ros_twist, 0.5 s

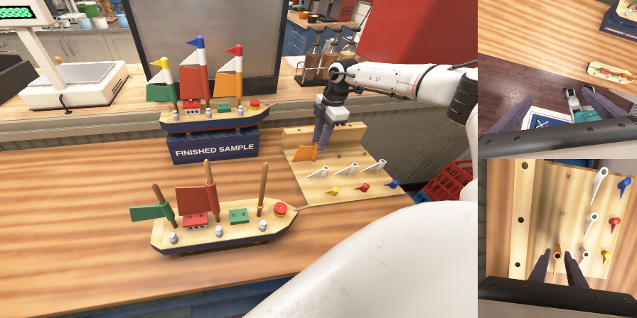R 456 -590 85, -1 -2 -100, -91 40 0, 36. L 434 270 516, 0 0 -100, 0 -100 0, 128. Base. Head -32 44. Camera 139 -44 546, 61 -38 -69, -53 -85 0

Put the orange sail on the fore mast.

right_twist: {linear: {x: -0.001, y: -0.001, z: -0.044}, angular: {x: 0.00, y: 0.00, z: 0.00}}
right_gripper: {position: 0.036}
left_twist: {linear: {x: 0.000, y: 0.000, z: 0.000}, angular: {x: 0.00, y: 0.00, z: 0.00}}
left_gripper: {position: 0.128}
cmd_vel: {linear: {x: 0.000, y: 0.000}, angular: {z: 0.000}}
head: {pan: 0.00, tilt: 0.00}
